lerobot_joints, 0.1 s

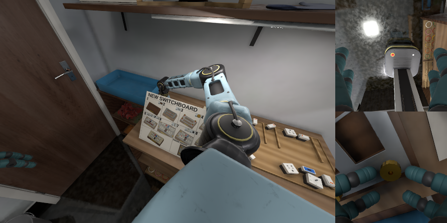R joints 91 72 -120 72 -82 58 107, 470 -533 42, 7 -3 -100, 31 95 0, 31, tips 18 -24 109, 19 24 110, -19 23 109, -19 -23 108. L joints 118 30 -115 84 -65 83 -42, 523 142 271, 0 0 -100, 0 -100 0, 112, tips 19 66 131, 19 -66 131, -19 -66 131, -19 66 131. Torso joints 702. Base. Head -54 46. Camera 101 -67 624, 40 -57 -72, -81 -58 0
{"right_j1.pos": 90.7, "right_j2.pos": 71.6, "right_j3.pos": -119.6, "right_j4.pos": 71.9, "right_j5.pos": -81.6, "right_j6.pos": 58.2, "right_j7.pos": 106.7, "right_grip.pos": 28, "right_thumb_x.pos": 18.5, "right_thumb_y.pos": -23.8, "right_thumb_z.pos": 109.1, "right_index_x.pos": 18.6, "right_index_y.pos": 23.7, "right_index_z.pos": 109.5, "right_middle_x.pos": -18.6, "right_middle_y.pos": 22.6, "right_middle_z.pos": 108.7, "right_ring_x.pos": -18.6, "right_ring_y.pos": -22.6, "right_ring_z.pos": 108.5, "left_j1.pos": 117.7, "left_j2.pos": 29.9, "left_j3.pos": -114.6, "left_j4.pos": 84.4, "left_j5.pos": -65.3, "left_j6.pos": 83.3, "left_j7.pos": -42.1, "left_grip.pos": 100, "left_thumb_x.pos": 18.6, "left_thumb_y.pos": 66.1, "left_thumb_z.pos": 131.0, "left_index_x.pos": 18.6, "left_index_y.pos": -66.1, "left_index_z.pos": 131.0, "left_middle_x.pos": -18.6, "left_middle_y.pos": -66.1, "left_middle_z.pos": 131.0, "left_ring_x.pos": -18.6, "left_ring_y.pos": 66.1, "left_ring_z.pos": 131.0, "t1.pos": 702.5, "forward.pos": 0.0, "left.pos": 0.0, "turn_left.pos": 0.0, "pan.pos": -54.4, "tilt.pos": 45.8}

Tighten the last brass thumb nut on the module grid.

{"right_j1.pos": 89.3, "right_j2.pos": 71.7, "right_j3.pos": -117.6, "right_j4.pos": 72.0, "right_j5.pos": -79.0, "right_j6.pos": 58.8, "right_j7.pos": 67.9, "right_grip.pos": 27, "right_thumb_x.pos": 18.5, "right_thumb_y.pos": -23.1, "right_thumb_z.pos": 109.0, "right_index_x.pos": 18.6, "right_index_y.pos": 23.8, "right_index_z.pos": 109.3, "right_middle_x.pos": -18.6, "right_middle_y.pos": 22.8, "right_middle_z.pos": 109.0, "right_ring_x.pos": -18.6, "right_ring_y.pos": -23.2, "right_ring_z.pos": 108.7, "left_j1.pos": 117.7, "left_j2.pos": 29.9, "left_j3.pos": -114.6, "left_j4.pos": 84.4, "left_j5.pos": -65.3, "left_j6.pos": 83.2, "left_j7.pos": -42.1, "left_grip.pos": 100, "left_thumb_x.pos": 18.6, "left_thumb_y.pos": 66.1, "left_thumb_z.pos": 131.0, "left_index_x.pos": 18.6, "left_index_y.pos": -66.1, "left_index_z.pos": 131.0, "left_middle_x.pos": -18.6, "left_middle_y.pos": -66.1, "left_middle_z.pos": 131.0, "left_ring_x.pos": -18.6, "left_ring_y.pos": 66.1, "left_ring_z.pos": 131.0, "t1.pos": 702.8, "forward.pos": -0.1, "left.pos": 0.0, "turn_left.pos": 0.0, "pan.pos": -54.2, "tilt.pos": 45.8}
